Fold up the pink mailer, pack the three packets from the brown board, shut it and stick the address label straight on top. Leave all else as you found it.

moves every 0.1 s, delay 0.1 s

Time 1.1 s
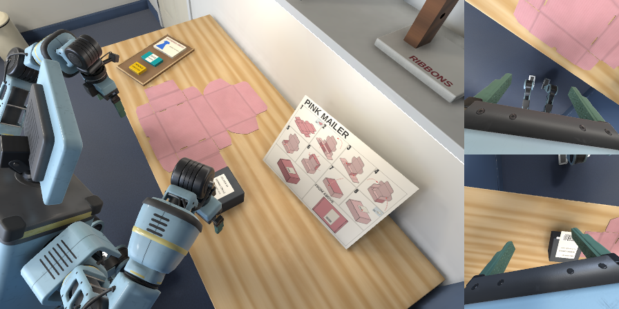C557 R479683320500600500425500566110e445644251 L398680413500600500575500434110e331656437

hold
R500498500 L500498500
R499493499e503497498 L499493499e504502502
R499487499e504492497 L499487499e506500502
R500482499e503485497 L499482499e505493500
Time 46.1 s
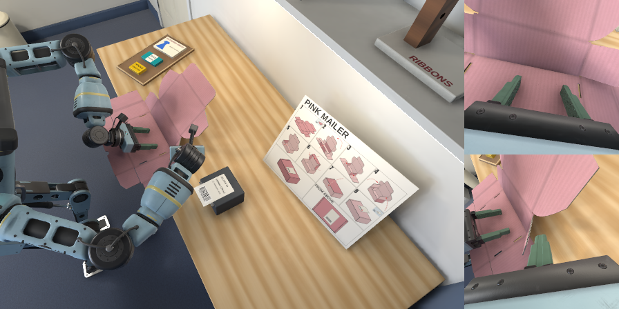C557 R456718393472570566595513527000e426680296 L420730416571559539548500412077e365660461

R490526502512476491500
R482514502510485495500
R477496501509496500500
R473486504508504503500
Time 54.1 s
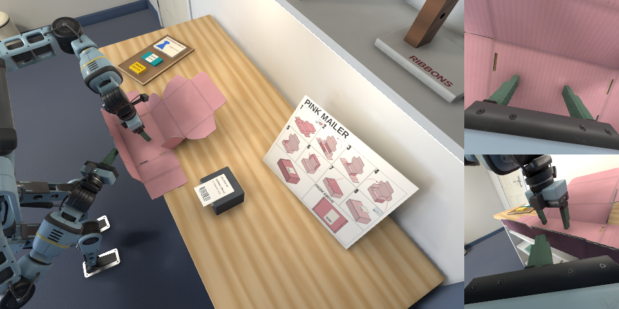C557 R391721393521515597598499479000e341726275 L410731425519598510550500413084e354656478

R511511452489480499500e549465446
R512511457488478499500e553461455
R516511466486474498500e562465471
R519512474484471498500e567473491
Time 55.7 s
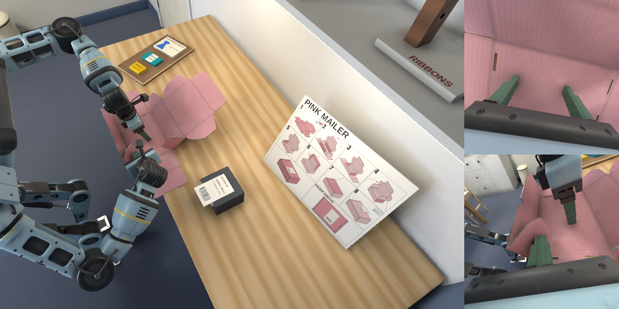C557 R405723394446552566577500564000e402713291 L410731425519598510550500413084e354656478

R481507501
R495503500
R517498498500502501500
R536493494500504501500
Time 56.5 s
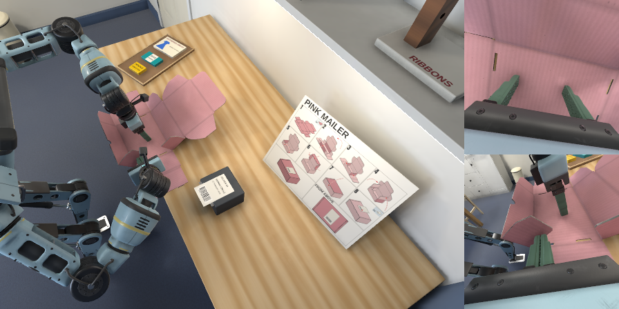C557 R416718384452549573584500554015e401709281 L410731425519598511550500413084e354656478

R517463508508506510540
R521473524508505509540
R525486537507504508540
R526495544506503507540
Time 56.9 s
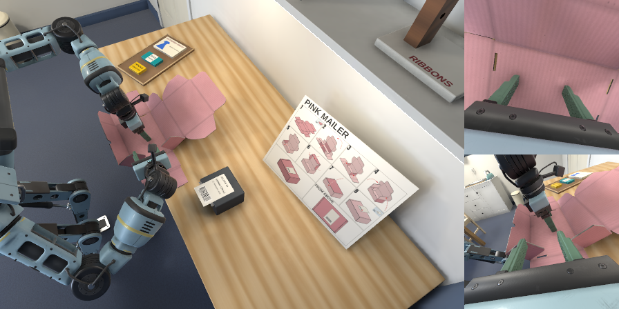C557 R424706392453534581587506548072e405709289 L410731425519598511550500413084e354656478

R526499547505503506537
R525500545505503506500
R517501530
R507501512501502501500
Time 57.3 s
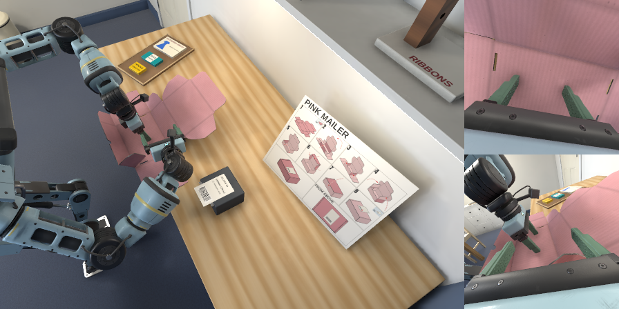C557 R433705409453524585588510546109e409710307 L410731425519598510550500413084e354656478

hold
hold
R502502500
hold
R503502500
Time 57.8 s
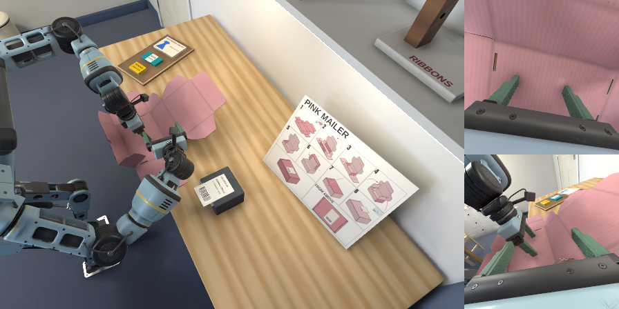C557 R433705409454524586589509545109e409710307 L410731425519598510550500413084e354656478

R503503500
hold
hold
hold
R500514501498501504500
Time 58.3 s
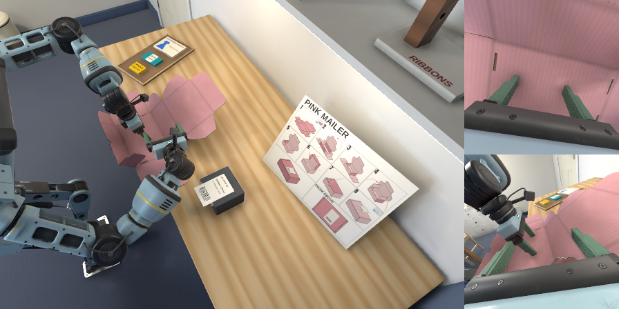C557 R434705409454524586589509545109e409710307 L410731425519598510550500413084e354656478

R498525500496501507500
R490518496
R483503491500501501500e488510485
R477501487
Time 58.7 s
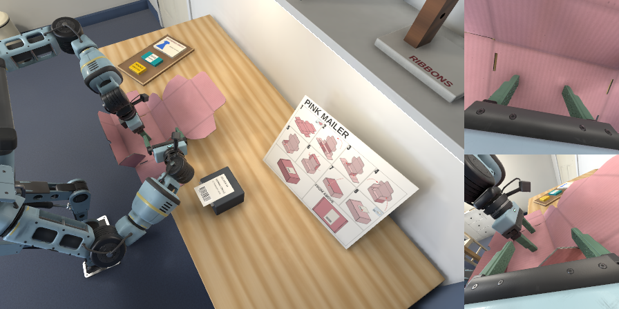C557 R431711408454524585589515543110e406713304 L410731425519598510550500413084e354656478

R474505485
R471510484498500504500
R469513484497500505500
R478516489499499501500
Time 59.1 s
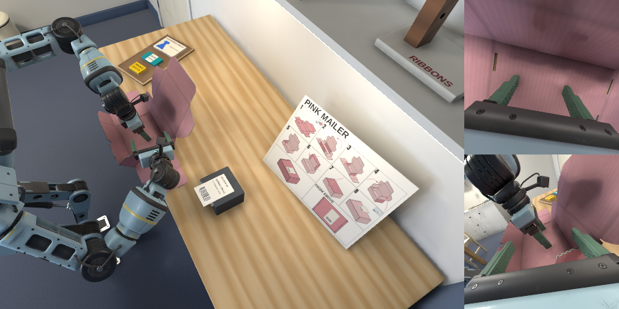C557 R417711401455524586589515542109e399716293 L410731425519598511550500413084e354656478

R490517497502498495500
R502515505502501494500
R509517510502505493471
R513519511503507490500
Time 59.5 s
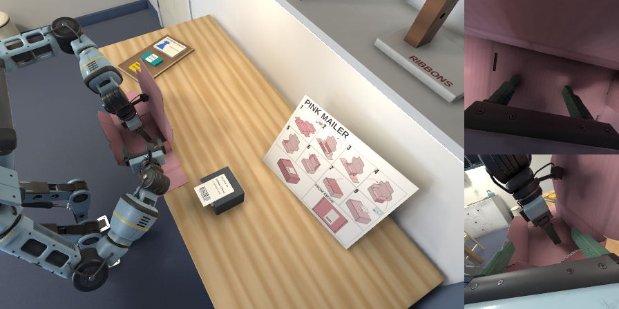C557 R416712402460523588591506540109e396718292 L410731425519598511550500413084e354656478

R512522509504507487460
R506521505505504485464
R500519501505500485474
R497515499503499490500
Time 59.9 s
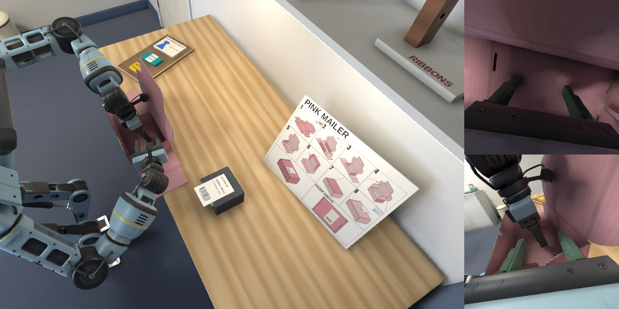C557 R420715404469524592593488534046e394719293 L410731425519598510550500413084e354656478

R497513499501499495500
hold
hold
hold
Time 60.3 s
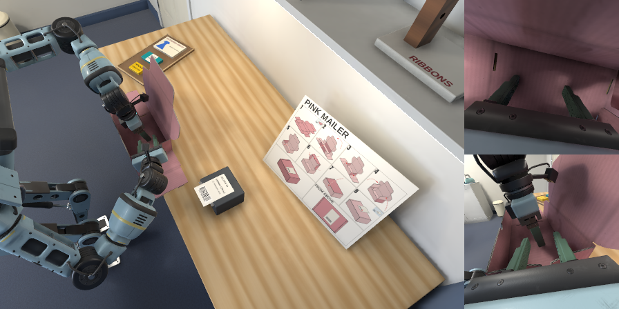C557 R420715404470525592593485535045e394719293 L410731425519598511550500413084e354656478

R499513500 L498502503502500502460
R500512500 L496488506500500502460
R500512500 L490484516489500497460e472489530
R500512500501500498500 L483487524477499491460e444498552
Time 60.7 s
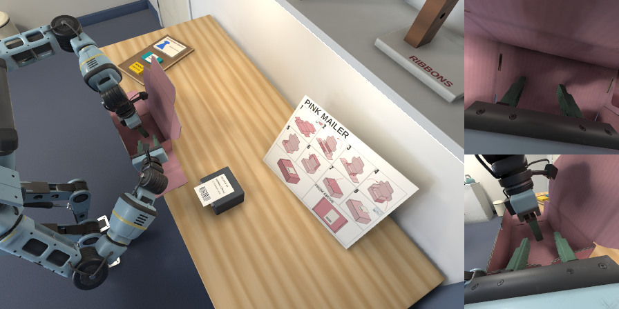C557 R420715404469524592593485535047e395719293 L407727430521598500550489414039e349654483

L477493531470499488460e423513558
R500512500 L476494532467499487468e414520549
L477493531467499487500
L481494527470499488500
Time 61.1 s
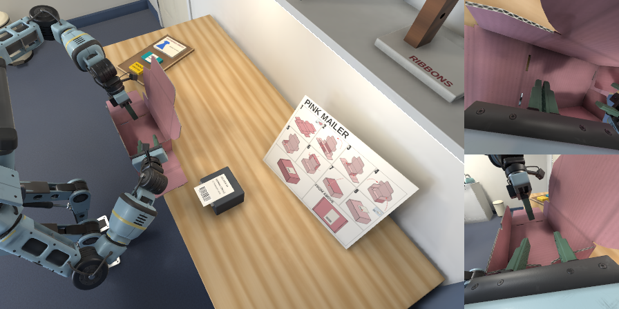C557 R420715404469525592592485535047e394719292 L398724441537585462546448428000e315660504

L485496523473500489500
L488497522474498491500
L491498523474488501500
L494499524473480513500
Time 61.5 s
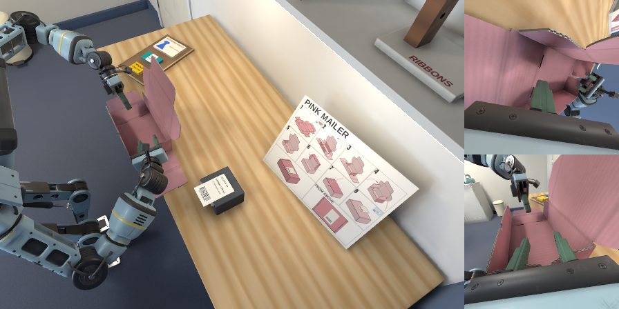C557 R420715404469525592592485535047e394719293 L392722451548561437544421458000e294668507

L498500523473477519500
L500502522473476521500
L501503520472476521500
L503502519472476521500e494500500
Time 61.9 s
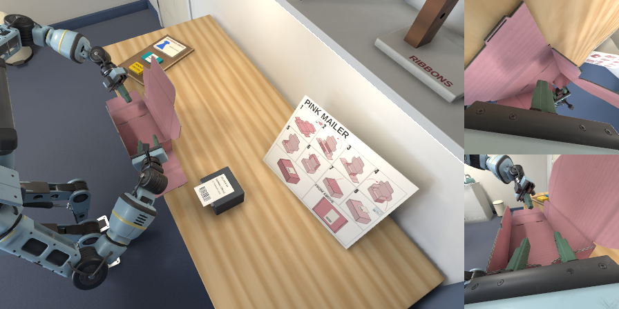C557 R420715404469524592592485535047e394719293 L391722461555549433573432510000e288670507

L505502518473476521500
L509502519473476521500
L515503522473476521500
L524503525474477520500
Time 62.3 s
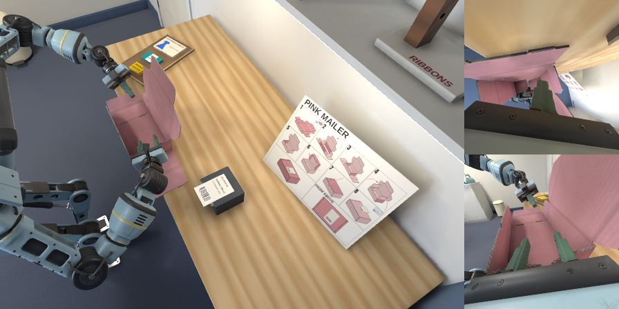C557 R420715404469524592592485535047e394719293 L395723469564542435577471557000e288671506

L532503523479481516500
L538503515485487511500
L539503493493493506500e534504496
L530503471e528502496
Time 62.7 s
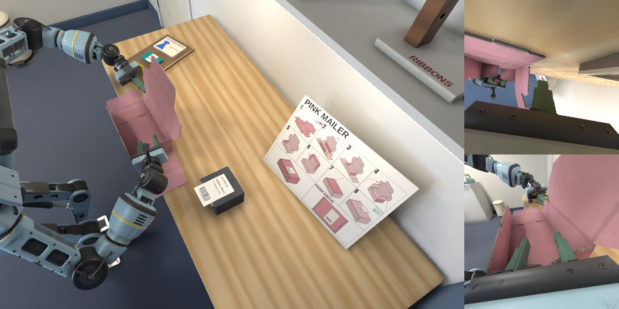C557 R420715404469525592592485535047e394719293 L411724472569539440565500576000e300673505

L497502464e498497501
L465502468e469494505
L463501469500498499500e468493505
L479501464500498500500e486496502
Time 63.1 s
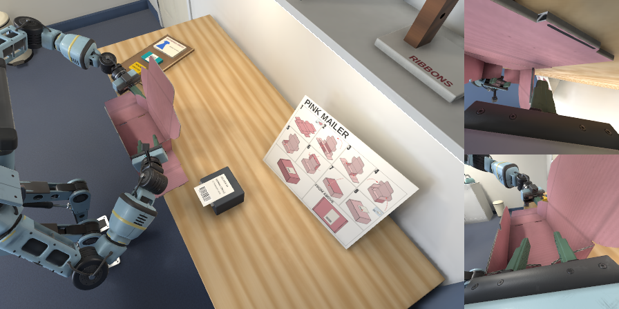C557 R420715404469525592592485535047e394719292 L401724458571539441564500577000e294671506

L499501461500498500500e507499500
L511501461500497500500
L520501468500497500500
L526501478500497500500
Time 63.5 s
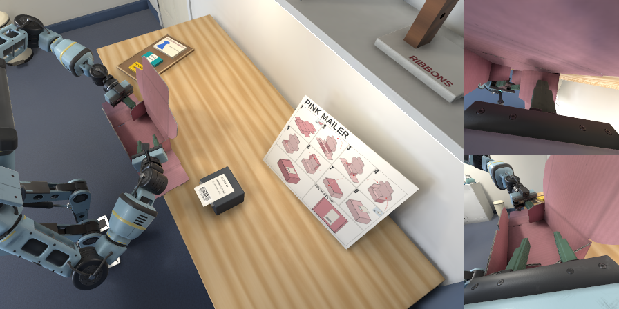C557 R420715404469525592593485535047e394719292 L405724443574539445560500580000e301670506

L530501488
L528501496500498500500
L519500500
L505501501
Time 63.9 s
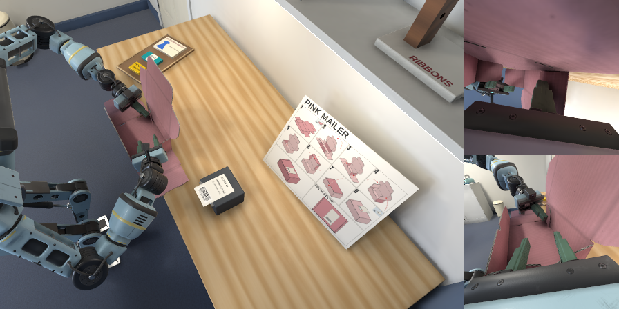C557 R420715404470525592593485534047e394719293 L414724441575539446558500581000e311671504

L485501503500501501500
L468501509500503501500
L465501522500504500500
L471501532500504500500
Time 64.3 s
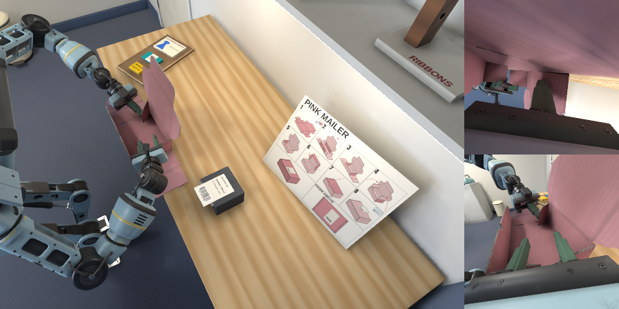C557 R420715404470525592593485534047e394719292 L402724447573539444561500579000e300670506

L484501524
hold
L501501500
hold
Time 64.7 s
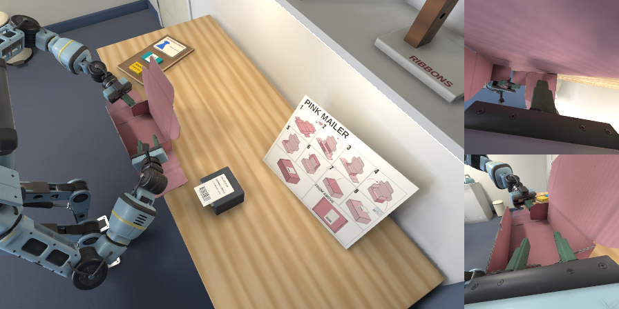C557 R420715404470524592593485535047e394719293 L400724451572539442563500578000e294671506

hold
hold
L502502501
L503502501
hold
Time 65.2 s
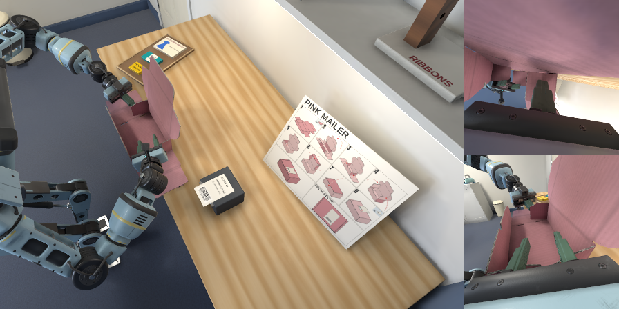C557 R420715404470524592593485535047e394719293 L400724451572539442563500578000e294671506

hold
hold
R500512500499501503500 L482501505500509500500
R500512500498502508500 L463501511500517500500
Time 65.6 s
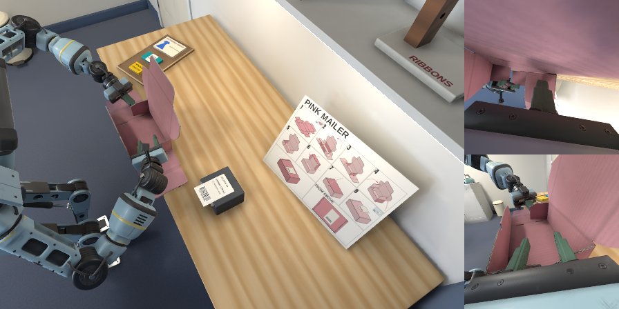C557 R420715404470525592594489534046e394719293 L395724453567539437569499572000e292672506

R500511500497503510500 L453501515499519500500e472493501
R500511500497503511500 L453501512499519500500e477490501
R501512500498501508500 L455501506500517501500e478491500
R501511501499500504500 L455502499500514501500
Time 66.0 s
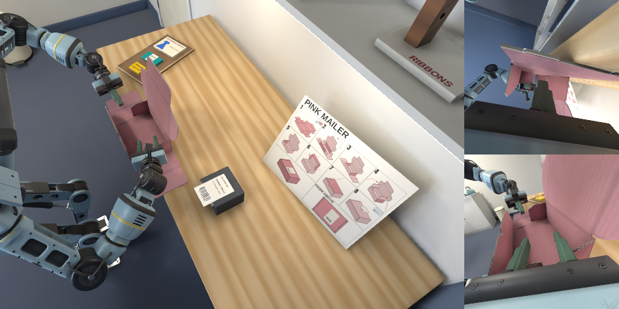C557 R420715404470524592595500531046e394719292 L375724457549539422585500553000e281668507

R501511501 L458502487
L465502475
L486501466500501500500
L510500465
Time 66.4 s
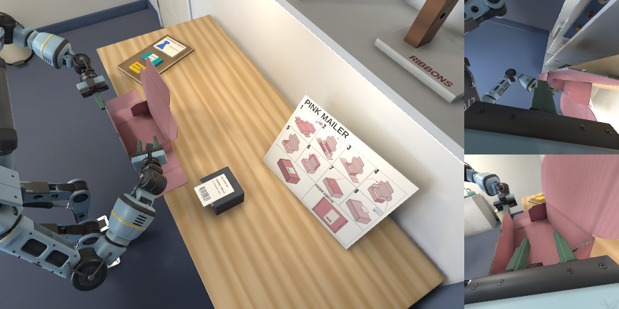C557 R419715404470524592595500531046e394719292 L364724445545539420587499549000e272666505

L531499487
L543500511e536508503
L546500512500502501500
L543500498500505501500
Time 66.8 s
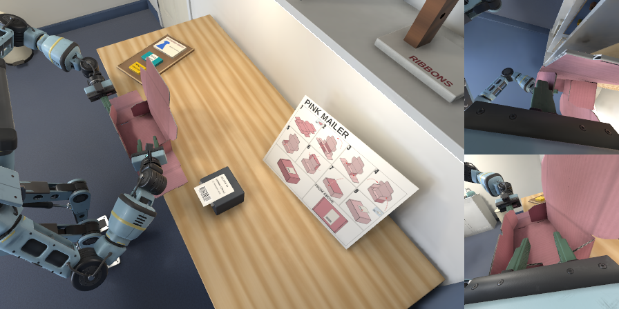C557 R420715404470524592595500531046e394719292 L381724446543539419588500547000e286670507

L536501484500506500500
L528501475500506500500
L517501470500507500500
L507501469500507500500e524502496
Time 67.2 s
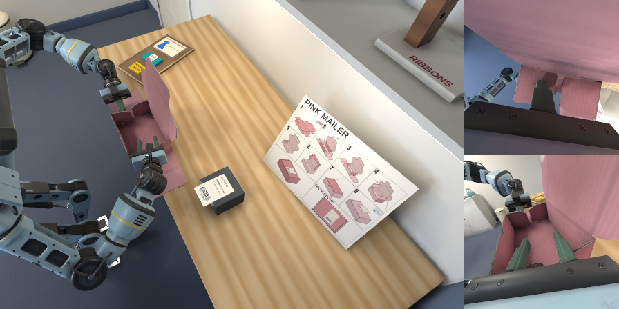C557 R420715404470524592595500531046e394719292 L390724435534539414593500537000e302674505

L498501470500505500500
L492500473500503500500
L492501484
L498501497
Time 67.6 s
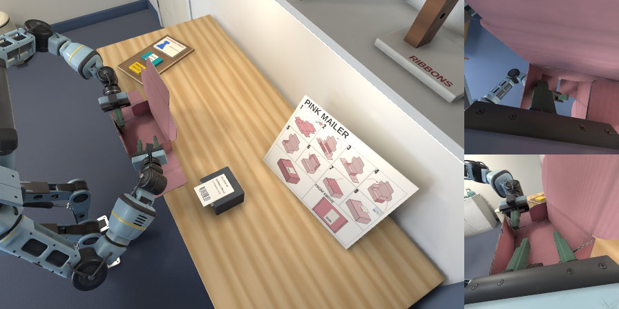C557 R420715404470524592595500531046e394719292 L388724426531539413594500533000e306674504

L506501517500498500500
L511501534500495500500
L502501542500493500500
L490500539500492500500
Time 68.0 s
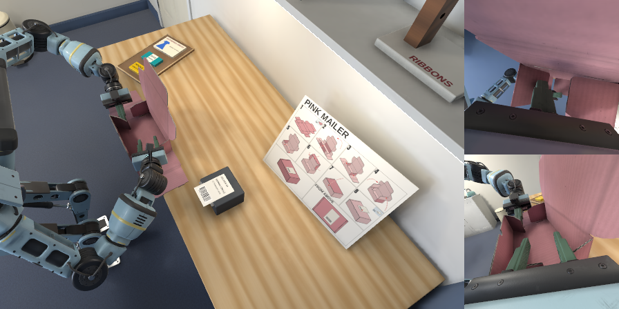C557 R420715404470524592595500531046e394719292 L390724437536539415592500539000e301674505

L489501525500494500500
hold
hold
L502500500
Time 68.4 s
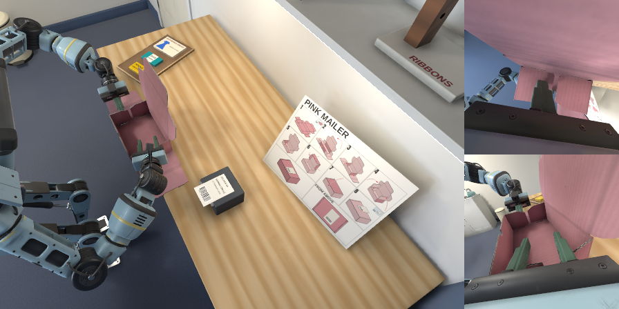C557 R420715404470524592595500531046e394719292 L387724443540539417590500544000e295673506

hold
hold
hold
Le499504499
Le496511497
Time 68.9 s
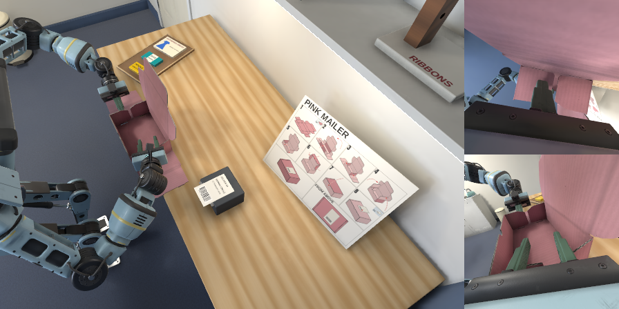C557 R420715404470524592595500531046e394719292 L387724443540539417590499544000e295674506

Le494515496
Le494517495
L501501500e494516495
Le494517494
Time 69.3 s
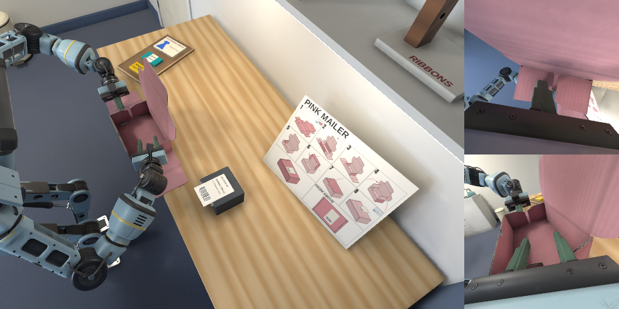C557 R420715404470524592595500531046e394719292 L387724443540539417590499544000e292680504

Le494518493
L501501500e495519492
Le495519492
Le496519491
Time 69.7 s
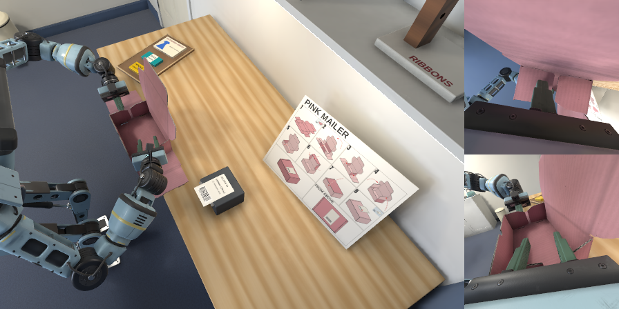C557 R420715404470524592595500531046e394719292 L387724443541539417590499544000e290688501

Le496520490
L501501500e497521488
Le498522487
Le498522486
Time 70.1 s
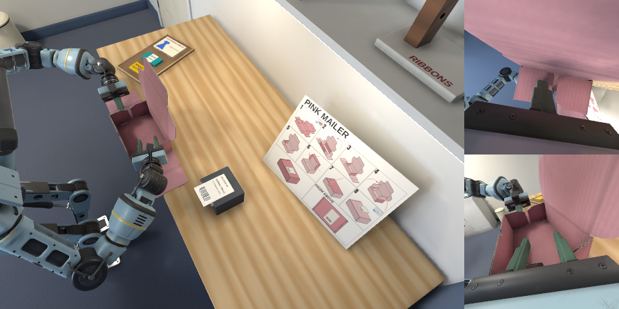C557 R420715404470524592595500531046e394719292 L387724443541539417590499544000e288697496

Le499522485
Le500523483
L501501499e502524481
Le503524480
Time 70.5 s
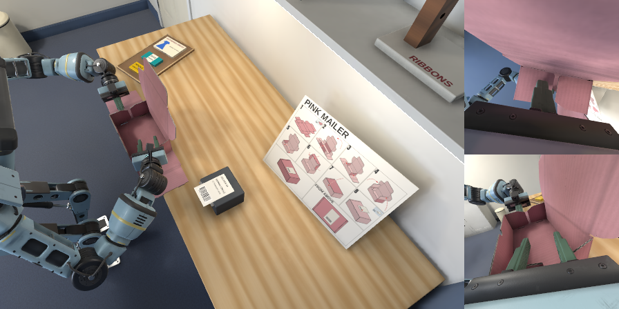C557 R420715404470524592595500531046e394719292 L387724443541539417590499544000e287707489

L501500499500501501500e505523478
R500510500500499500500 L497501506504500497500e497517482
R500510500501498495500 L485501520513498486500e473503494
R500510500503497491500 L474501529521497478500e451492502
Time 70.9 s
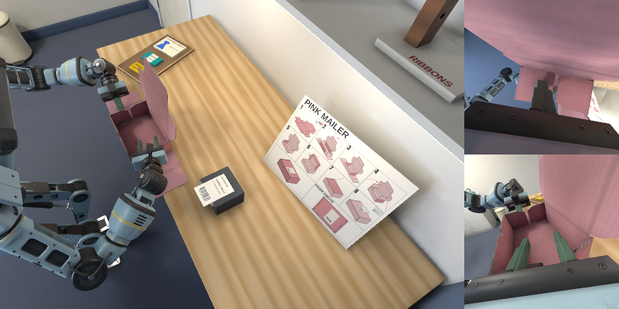C557 R420715404471524592595496531046e394719292 L384724447545542421589488544000e283713482

R499510500503496489500 L470501527525496475500e442488499
R499510500503496491500 L469503520525496475500
R500511500502498494500 L469504514524497476500
L469504511523497476500
